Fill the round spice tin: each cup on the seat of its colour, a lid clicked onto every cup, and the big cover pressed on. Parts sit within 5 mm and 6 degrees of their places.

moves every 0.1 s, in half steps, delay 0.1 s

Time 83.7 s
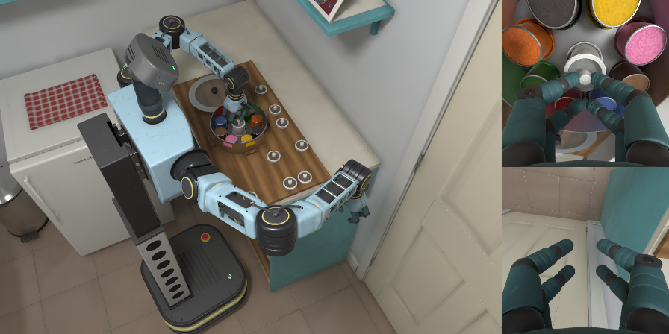C554 R565796419509599506447500585026t519479631i519521631m481521631r481479631e504723366 L471811533491599508430500429010t519512631i519487630m481492629r481509629e417743576

L497522501
L498526499
L497530501
L497530501
hold
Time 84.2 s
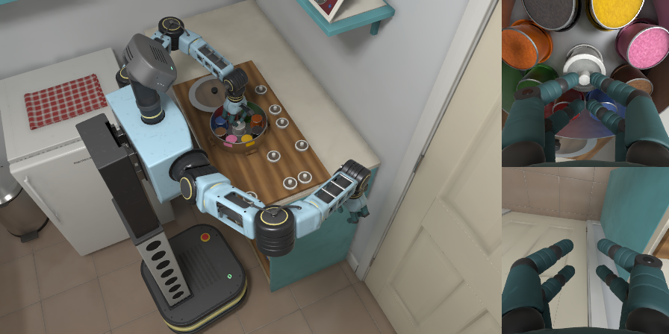C554 R564795418510599506447500585026t519479631i519521631m481521631r481479631e504723366 L471813532493599507430500429010t519512629i519486630m481492629r481509629e416744576

L499528504
hold
hold
L499512504t500499500i500503500
L499498504t500499500i500499500
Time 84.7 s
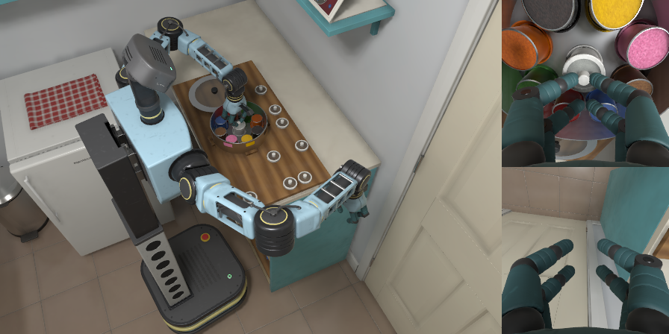C554 R564795418510599506447500585026t519479631i519521631m481521631r481479631e504723366 L471813532494600507430500429010t519511629i519485629m481492629r481509629e416744576

L499496504t500502500i500498500m500498500r500502500
L500492500t500504500i500495500m500495500r500505500e511488498
L506472489501498503500t500505500i500495500m500495500
R494496498 L518450474502496501500t500503500i500498500r500504500
L549446447502492501500t500503501i500500501m500494501r500506501
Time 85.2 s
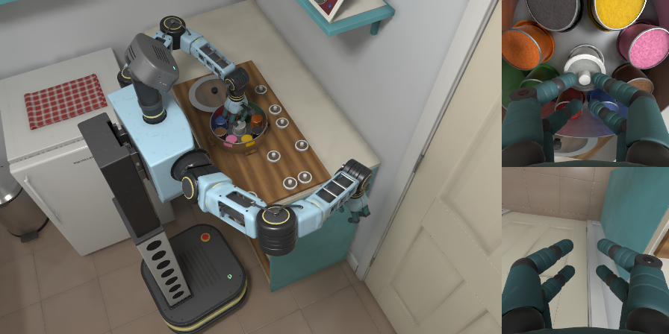C554 R565796419509599506447500585026t519479631i519521631m481521631r481479631e504723366 L472812532492599507430499428018t519515629i519482629m481488629r481512629e417743575

L577458421500488500500t500503502i500500502m500493502r500507502
L597476403500484500500t500504502i500499502
L602492394498480499500t500503501i500498501m500496501r500504501
L599508395499480497500
L592522403499484497500m500498500
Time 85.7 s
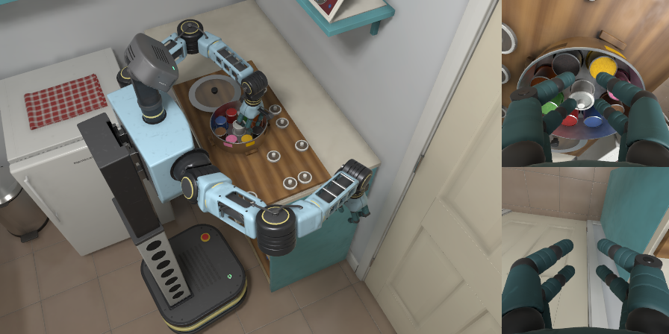C554 R565796419509599506447500585026t519479631i519521631m481521631r481479631e504723366 L488804516490599507438499422024t519520631i519480631m481481631r481519631e438740563

L569536427499490496500
L545544452499494496500r500501500
L520534480
L506518494
hold
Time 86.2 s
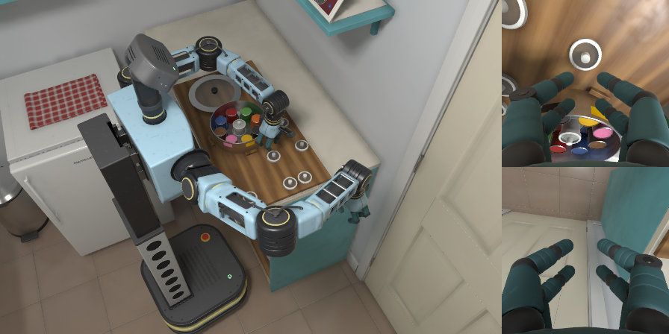C554 R565796418509599506447500585026t519479631i519521631m481521631r481479631e504723366 L503810500490599506444499417026t519521631i519479631m481479631r481521631e451745547

hold
L496500501500500500500
L497504501
L498522499
L499540497
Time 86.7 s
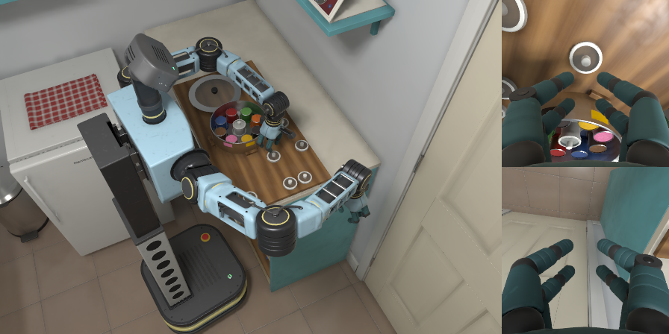C554 R565796418509599506447500585026t519479631i519521631m481521631r481479631e504723366 L503811500490599506444500417026t519521631i519479631m481479631r481521631e451745547

L499550497
L498548499501500498500
L497538501
L498524499
L496512501
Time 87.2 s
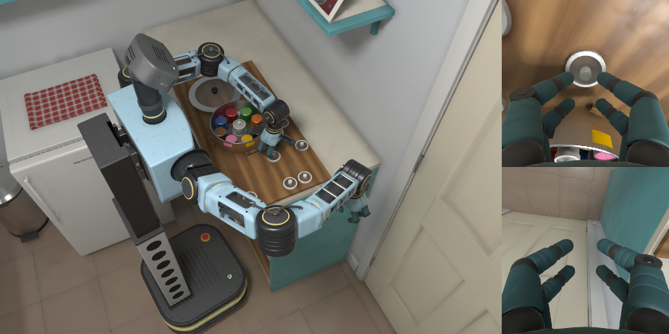C554 R565796419509599506447500585026t519479631i519521631m481521631r481479631e504723366 L504821500491599506444500417026t519521631i519479631m481479631r481521631e452750546

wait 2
L497502501t500501500
hold
Lt500496500i500505500m500504500r500496500
hold
Lm500504500r500496500
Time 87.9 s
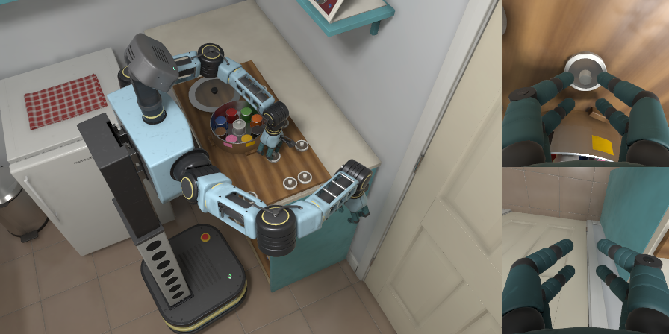C554 R565796419509599506447500585026t519479631i519521631m481521631r481479631e504723366 L504822500491599506444500417025t519520631i519479631m481480631r481520631e452751546

Lt500495500i500505500m500504500r500496500
Lt500495500i500505500m500504500r500496500
Li500504500m500504500r500496500
Li500503499m500503499r500497499
Lt500497499i500506498m500505498r500495498
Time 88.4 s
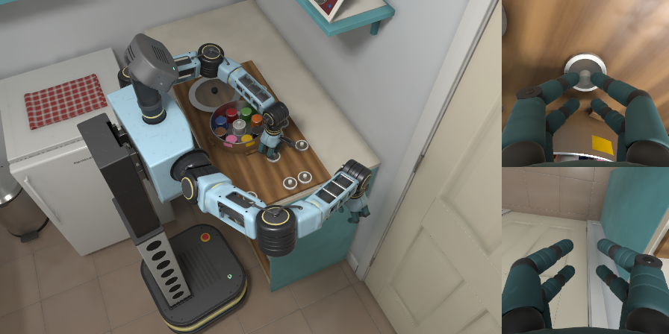C554 R565796418509599506447500585026t519479631i519521631m481521631r481479631e504723366 L504822500491599506444500417012t519513631i519486631m481486631r481514631e452751546

L497498501
L497474503t500496499i500507498m500505499r500495499
L494444506
L485410518t500497499i500504499m500500501r500500501
L473394535500498500500
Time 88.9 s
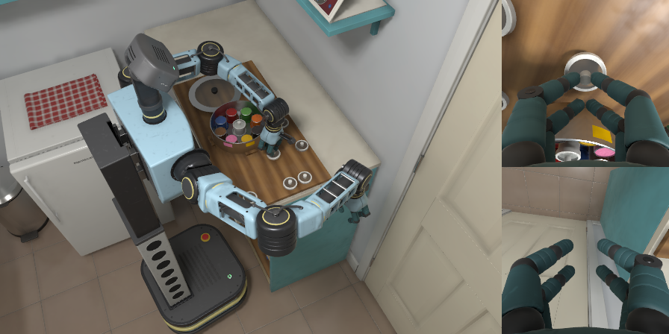C554 R565796419509599506447500585026t519479631i519521631m481521631r481479631e504723366 L503816501491599506444500417010t519513631i519487631m481492629r481508629e452749546

L455406565500496500500m500499500r500501500
L438434590499494502500i500505498e434460578
L430470607501492503500m500501499r500499499
L428496606501492503500t500495498i500507497m500502499r500498499
L442518583501494503500i500507498
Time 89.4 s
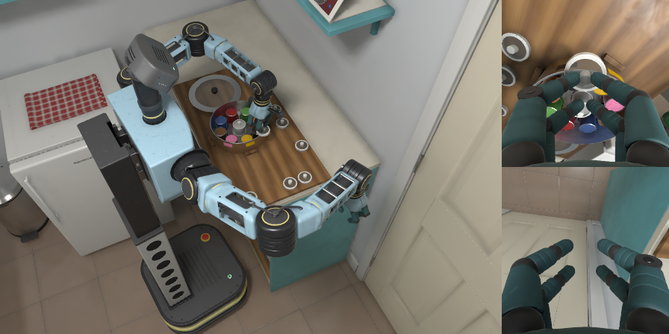C554 R565796419509599506447500585026t519479631i519521631m481521631r481479631e504723365 L493801517491599506447501415010t519513631i519487631m481491629r481509629e440739561

L459528555
L479526529t500496499
Lt500497499i500506498m500499500r500501500
Lm500499501r500501501
hold
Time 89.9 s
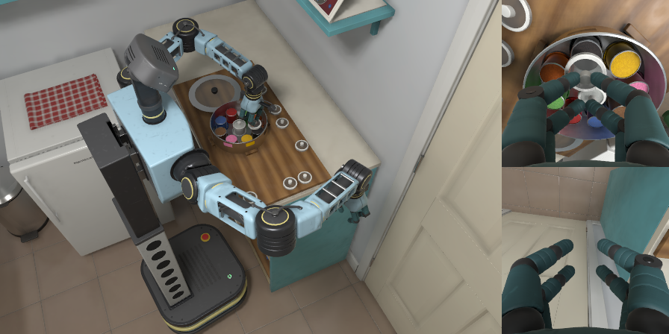C554 R565796418509599506447500585026t519479631i519521631m481521631r481479631e504724365 L486806527490599506449500414010t519513631i519487631m481492629r481508629e431741569

L496498501
L496500501
L504510495
L512522490
L512528490
L505526493
